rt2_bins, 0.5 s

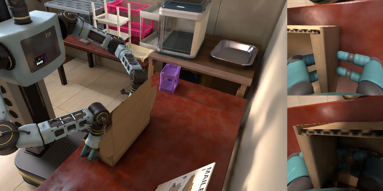R 442 -204 605, -5 -24 -97, 20 95 -25, 4, tips 19 -11 105, 19 10 107, -19 9 107, -19 -10 106. L 499 81 617, -4 -23 -97, 19 95 -23, 3, tips 19 9 105, 19 -10 107, -19 -11 107, -19 9 105. Base. Camera 796 -640 1352, -25 75 -61, 94 34 2

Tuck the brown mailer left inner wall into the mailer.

0 128 128 128 128 128 128 255 128 128 129 128 127 127 128 128 127 128 128 128 128 127 119 112 132 128 254 128 134 133 128 121 136 128 121 135 128 134 135 128 128 128
